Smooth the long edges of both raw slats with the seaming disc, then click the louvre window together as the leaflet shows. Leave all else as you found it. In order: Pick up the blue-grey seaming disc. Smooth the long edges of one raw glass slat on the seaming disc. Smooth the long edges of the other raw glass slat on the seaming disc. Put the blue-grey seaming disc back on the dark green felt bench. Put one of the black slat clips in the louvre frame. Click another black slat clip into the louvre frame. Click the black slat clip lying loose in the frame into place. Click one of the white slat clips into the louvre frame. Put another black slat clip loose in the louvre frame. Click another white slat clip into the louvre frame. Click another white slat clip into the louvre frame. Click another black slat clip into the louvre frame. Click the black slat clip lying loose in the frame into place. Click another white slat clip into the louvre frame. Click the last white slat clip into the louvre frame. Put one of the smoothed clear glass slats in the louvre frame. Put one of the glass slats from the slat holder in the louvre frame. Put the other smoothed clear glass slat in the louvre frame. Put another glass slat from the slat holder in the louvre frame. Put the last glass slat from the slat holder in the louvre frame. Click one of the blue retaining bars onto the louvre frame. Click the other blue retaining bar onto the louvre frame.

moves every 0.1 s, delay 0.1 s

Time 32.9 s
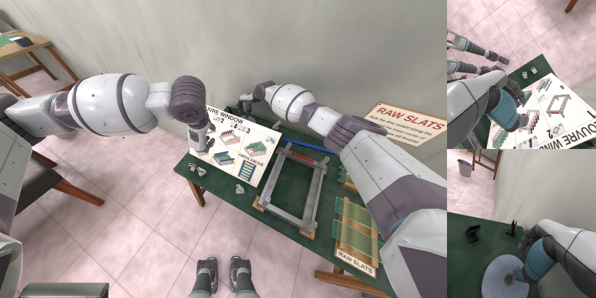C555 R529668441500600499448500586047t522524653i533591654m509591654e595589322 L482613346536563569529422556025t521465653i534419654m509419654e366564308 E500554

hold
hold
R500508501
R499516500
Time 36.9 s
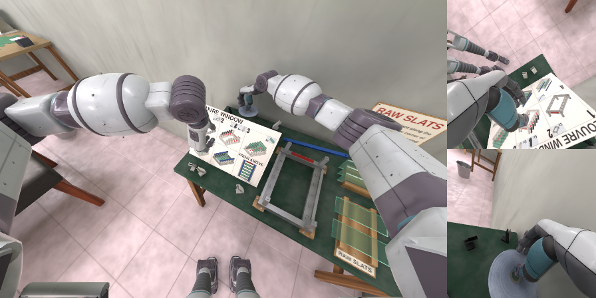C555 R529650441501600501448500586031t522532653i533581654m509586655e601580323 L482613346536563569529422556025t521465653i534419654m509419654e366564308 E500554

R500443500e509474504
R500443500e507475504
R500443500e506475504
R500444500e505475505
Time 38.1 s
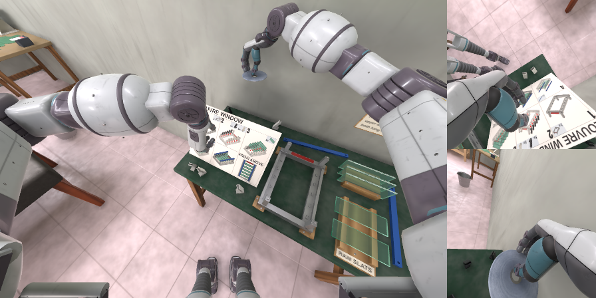C555 R529599441501600500448500586031t521532653i533581654m509586655e606558327 L482613346536563569529422556025t521465653i534419654m509419654e366564308 E500554

hold
R496500479
R493500458
R493500446500501500500
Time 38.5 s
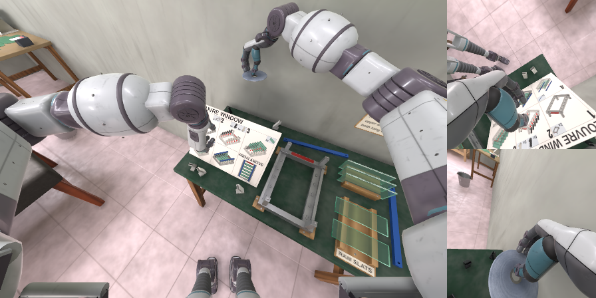C555 R528598436501600500448500586031t521532653i533581654m509586655e612559323 L483613346536563569529422556025t521465653i534419654m509419654e366564307 E500554

R493499446e531502478
R492500446e528500480
R491501447e525501480
R491502447e522502481
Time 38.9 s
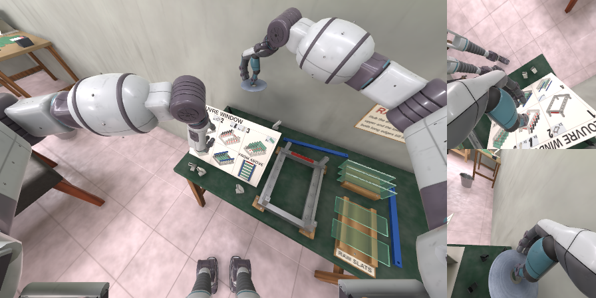C555 R525598415501600501449499586031t521532653i533581654m509586655e623560315 L482613346536563569529422556025t521465653i534419654m509419654e366564308 E500554

R491500447e520501482
R492500446498501501500e519501483
R492501446e517501484
R492500447e516500485
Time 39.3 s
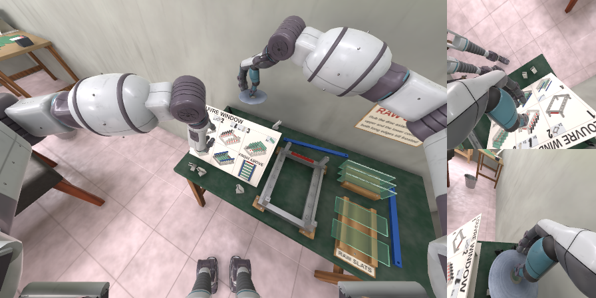C555 R522599393500600501450499587031t521532653i533581654m509586655e632561308 L482613346536563569529422556025t521465653i534419654m509419654e366564308 E500554

R491500447499500500500e514500486
R491501447e512501487
R492500447e511500488
R492499447499501500500e509500490
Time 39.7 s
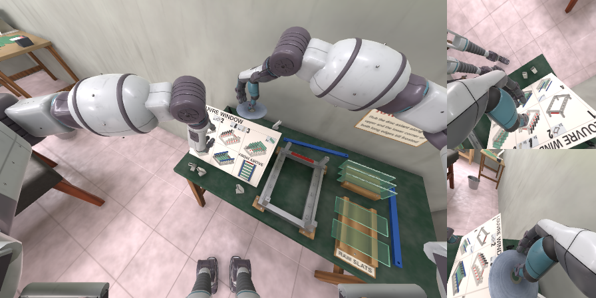C555 R519599371500600501451499587031t521532653i533581654m509586655e637561302 L482613346536563569529422556025t521465653i534419654m509419654e366564308 E500554

R492501450e507501492
R494500468
R497500487
R500501499
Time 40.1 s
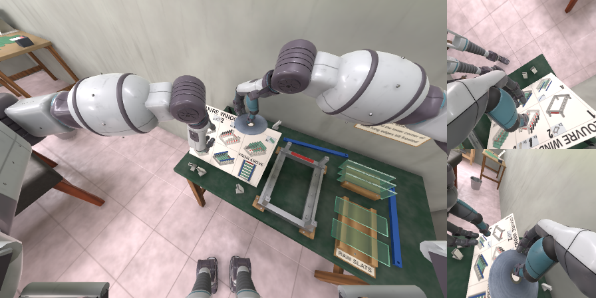C555 R516599355500600501451499587031t521532653i533581654m509586655e639562300 L482613347536563569529422555025t521465653i534419654m509419654e366564308 E500554

hold
hold
hold
B498499498
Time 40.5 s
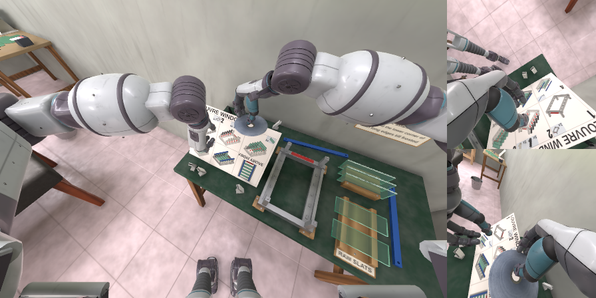C555 R516599355500600500451500587031t521532653i533581654m509586655e639561300 L482613346536563569529422556025t521465653i534419654m509419654e366564308 E500554

B491497493
B481494485
B471490476
B461486467
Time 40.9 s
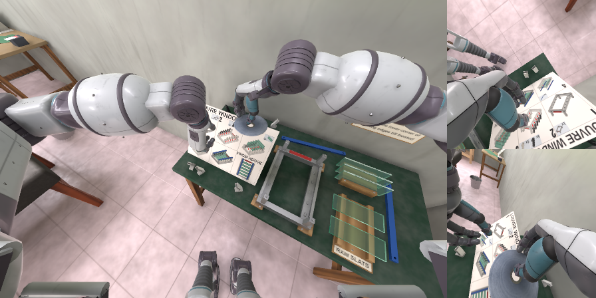C555 R516600354500600499451501587031t521532653i533581654m509586655e640561298 L483614346536563569529422556025t521465653i534419654m509419654e367564306 E500554

B452483460
B444482455
B439481450
B435479446
